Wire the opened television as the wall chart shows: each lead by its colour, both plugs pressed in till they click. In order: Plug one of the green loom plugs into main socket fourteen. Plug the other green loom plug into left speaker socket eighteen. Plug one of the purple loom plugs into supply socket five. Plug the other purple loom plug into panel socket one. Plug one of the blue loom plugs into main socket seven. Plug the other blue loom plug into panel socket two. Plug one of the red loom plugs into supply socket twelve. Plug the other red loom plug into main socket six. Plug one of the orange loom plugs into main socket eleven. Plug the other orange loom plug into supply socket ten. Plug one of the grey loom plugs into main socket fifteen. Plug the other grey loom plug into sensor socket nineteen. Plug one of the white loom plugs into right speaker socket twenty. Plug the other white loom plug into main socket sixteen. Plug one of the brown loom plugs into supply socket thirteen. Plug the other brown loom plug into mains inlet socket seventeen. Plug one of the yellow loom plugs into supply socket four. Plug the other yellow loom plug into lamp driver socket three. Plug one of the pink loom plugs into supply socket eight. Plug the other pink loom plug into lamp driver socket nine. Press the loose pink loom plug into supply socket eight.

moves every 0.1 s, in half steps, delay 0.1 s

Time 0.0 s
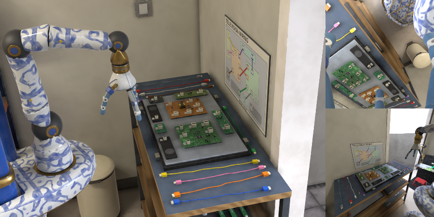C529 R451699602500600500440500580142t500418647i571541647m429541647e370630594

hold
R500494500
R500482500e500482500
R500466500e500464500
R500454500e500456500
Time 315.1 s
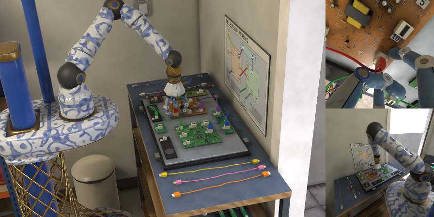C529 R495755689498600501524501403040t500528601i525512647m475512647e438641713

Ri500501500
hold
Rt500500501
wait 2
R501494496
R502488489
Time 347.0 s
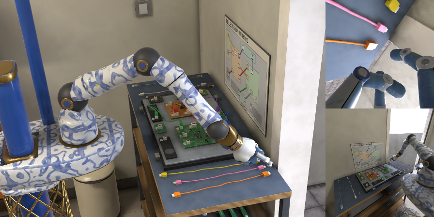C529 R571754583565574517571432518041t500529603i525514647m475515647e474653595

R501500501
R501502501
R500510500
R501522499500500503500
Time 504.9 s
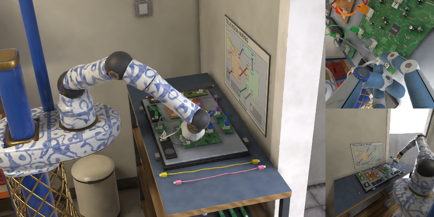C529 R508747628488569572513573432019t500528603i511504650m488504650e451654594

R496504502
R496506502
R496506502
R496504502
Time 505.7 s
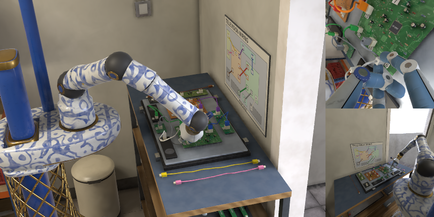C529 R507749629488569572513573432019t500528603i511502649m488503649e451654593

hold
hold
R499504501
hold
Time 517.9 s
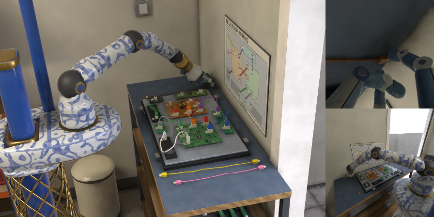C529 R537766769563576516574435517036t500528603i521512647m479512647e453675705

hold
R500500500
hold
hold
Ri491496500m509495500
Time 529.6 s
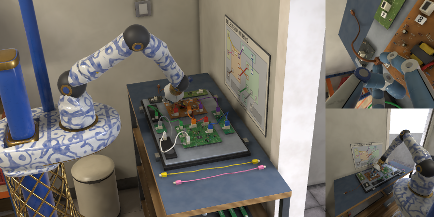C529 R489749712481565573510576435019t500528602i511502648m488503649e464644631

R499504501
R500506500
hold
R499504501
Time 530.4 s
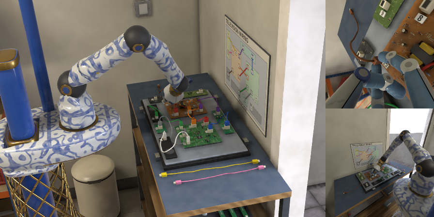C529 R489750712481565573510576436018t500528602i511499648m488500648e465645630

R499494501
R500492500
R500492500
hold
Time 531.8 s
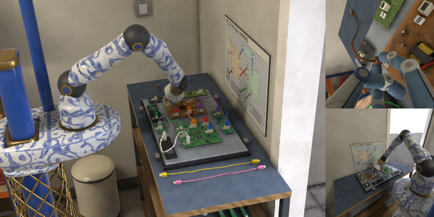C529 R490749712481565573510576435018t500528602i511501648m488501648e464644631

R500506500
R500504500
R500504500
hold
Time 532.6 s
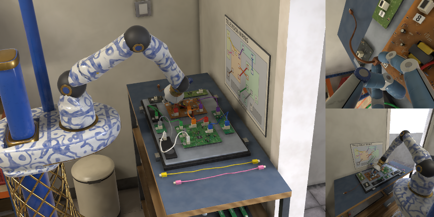C529 R490750712481565573510576436018t500528602i511500648m488500648e465645630

hold
R500502503493500499500
R499502504484500496500
R499502507474500493500
R500502506466500490500
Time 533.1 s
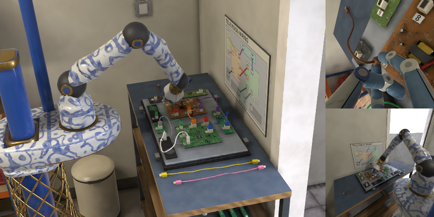C529 R490750712482571568512570430018t500528602i511499647m488500648e464643634

R499502507458498489500
R499502510454498488500
R499502510456500486500
R499502510456500486500
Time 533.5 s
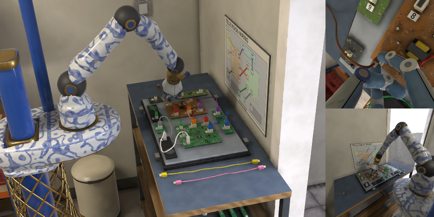C529 R489751712488589544517546413018t500528602i510498647m487499648e456633652

R500504511456500486500
R500504511456500486500
R499504510458500489500
R499506507463500490500
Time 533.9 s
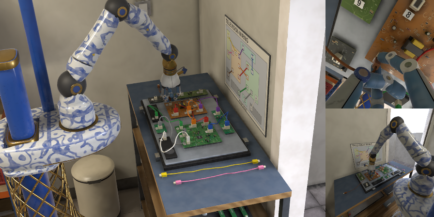C529 R489751713497599515520515403018t500528602i510499647m487500648e446630672

R499504504471500490500
R500504503481500494500
R500504500496500499500
R500504497507500501500
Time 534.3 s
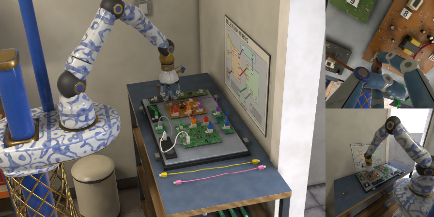C529 R489751714501600498521498402018t500528601i510499647m487500648e440631684

R500504497507500501500
hold
R500504500
hold
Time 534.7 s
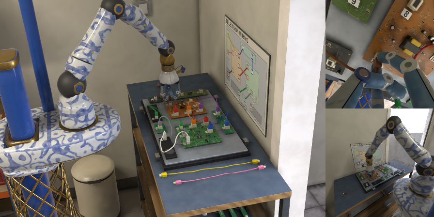C529 R489751714501600502520502402018t500528601i510499647m487501648e440631682

Rt500496508
Rt500489520
Rt500489520
Rt500492515
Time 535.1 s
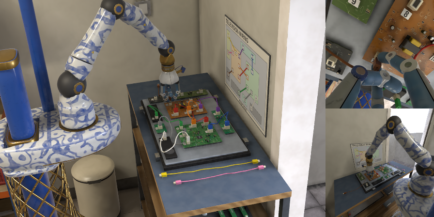C529 R489751714501600502520502402013t500521617i510499647m487500648e440631682

Rt500496508
hold
Rt500498501
hold
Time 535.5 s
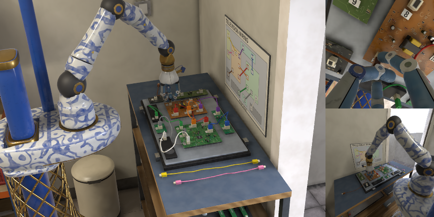C529 R489751714501600502520502402012t500518622i510499647m487500648e440631682

hold
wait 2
R500508497506504497500
R498508496510510495500
R500508497508512497500
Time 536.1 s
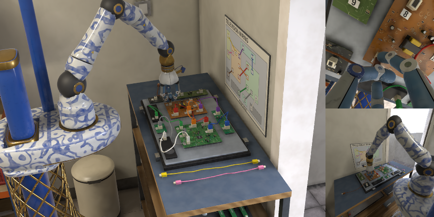C529 R489751714502600505518504402011t500518622i510498647m487500648e440630681

R500510500503512500500
R500512500
R500514500500500503500
R501514499500494503500
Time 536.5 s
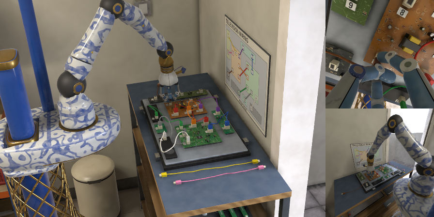C529 R489752714503600508512507401011t500518621i510498647m488500648e440630680

R501516499499488504500
R500514500499490501500t500498499
R500516500499498499500t500495501
R497516500500508494500t500491503
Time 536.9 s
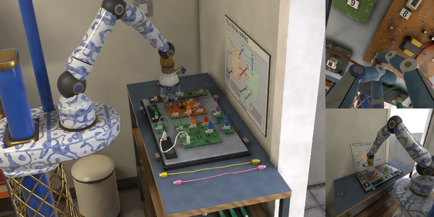C529 R489752713501600508518507402012t500519619i510498647m488500648e442630679

R497516500501512490500t500495500
R497518500t500496499
Rt500499497
R500518500497494506500
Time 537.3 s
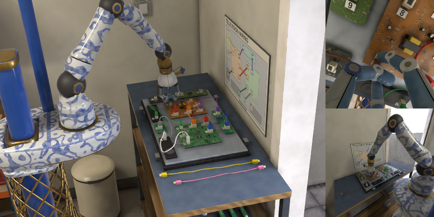C529 R489753713507599508513508401010t500515615i510498647m488500648e440629680

R500518500498490509500
R500518500499496504500t500503509
R500518500499502499500t500505509
Rt500503511
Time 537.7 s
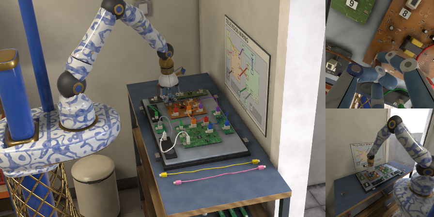C529 R489753713503600508516508402013t500520613i510499647m488500648e441630680

Rt500494513
R499514501t500487513
R499512501t500490506
R499512501
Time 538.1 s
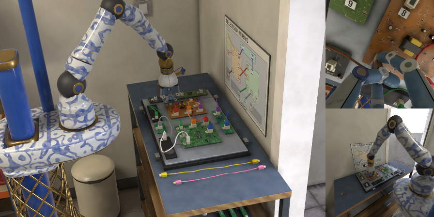C529 R489753713504600508515507401014t500522616i510499647m487501648e441630680

Rt500491504
Rt500490505
Rt500490504
Rt500490505
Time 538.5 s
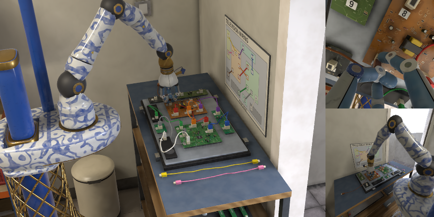C529 R489753714504600508515507401011t500517614i510499647m487501648e441630680

Rt500491507
Rt500493510
hold
hold
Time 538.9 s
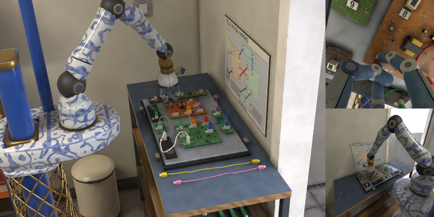C529 R489753714504600508515507401007t500512615i510499647m488501648e441630680

R500512497t500508506
R500510497t500511504
R500510497t500511503
R499506499i489498495m513497494
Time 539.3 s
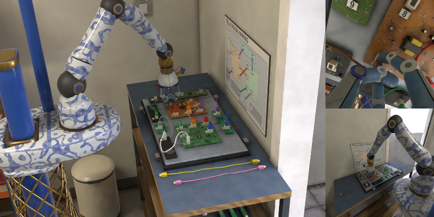C529 R489753714504600508515507401015t500523616i510501648m487503649e440630680

R499504499t500496503
Rt500489506
hold
Rt500490505
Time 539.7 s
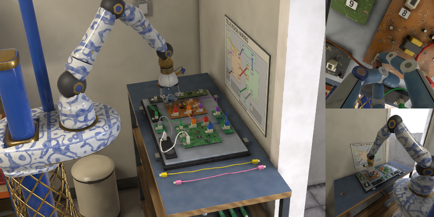C529 R489753714504600508515507401014t500522617i510501648m487503649e440630680

Rt500490505
Rt500501494i489499495
Rt500506490
Ri489500496
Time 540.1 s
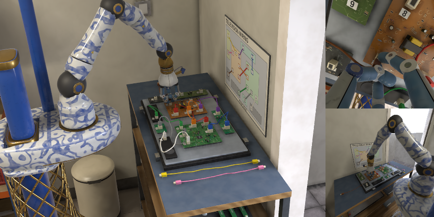C529 R489753714504600508515507401012t500520612i510500648m488502649e440630680

hold
hold
Rm510498496
hold
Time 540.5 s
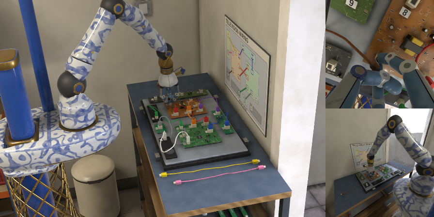C529 R489753713504600507515507401013t500524606i508500647m489502648e440630680

hold
hold
hold
hold
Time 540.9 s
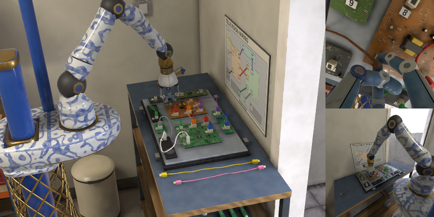C529 R489753713504600507515507401013t500524606i508500647m489502648e440630680

hold
R500496500
R500490500
R501480499
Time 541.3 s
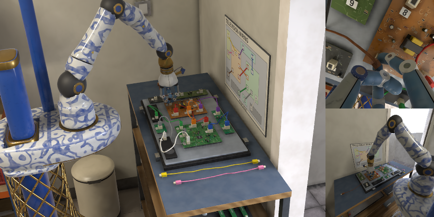C529 R489753714504600507515507401013t500524606i508500648m489502648e440630680

R501472499
R500476500
R500484500
hold
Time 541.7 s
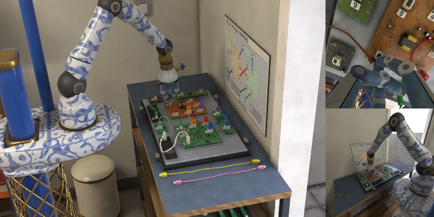C529 R489747714504600508515507401006t500524606i503500646m494501646e438627679

R500498500
hold
hold
Rt500504494i507507500m493507500
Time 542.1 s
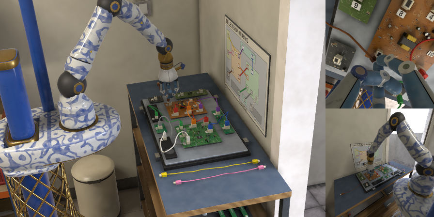C529 R489747714504600507515507401008t500524606i505500646m493501647e438627678

hold
Ri507506500m493507500
Ri508505500m492506500
Ri510506501m491505500
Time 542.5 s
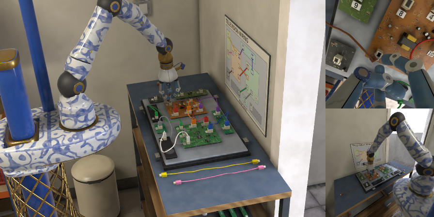C529 R489747714504600507515507401021t500528601i511506646m487508647e438627678

Rt500500501i510506501m493504500
hold
Rt500500502
hold
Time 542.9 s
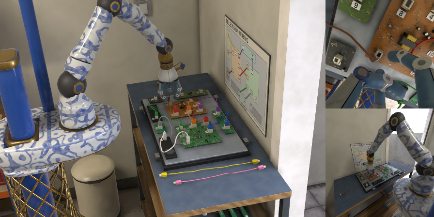C529 R489747713504600507515507401035t500528602i521512647m479512647e438627678

hold
R500500500503502500500
R500498500507506501500
R500496497510510504500
R500496497513514507500
